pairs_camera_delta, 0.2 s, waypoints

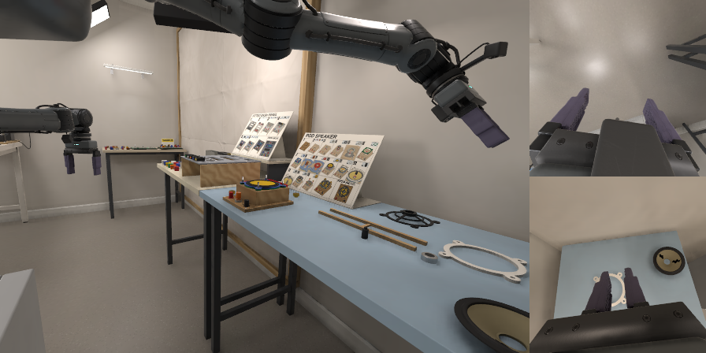R 431 -71 450, 37 85 -37, -79 8 -61, 24. L -720 -20 957, -4 98 18, 100 4 0, 94. Camera 1055, 4 -98 -18

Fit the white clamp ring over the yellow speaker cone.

R: position x=+6 y=-1 z=-6 rotation rx=-0.6 ry=-0.1 rz=-0.7 | L: position x=+0 y=+0 z=+1
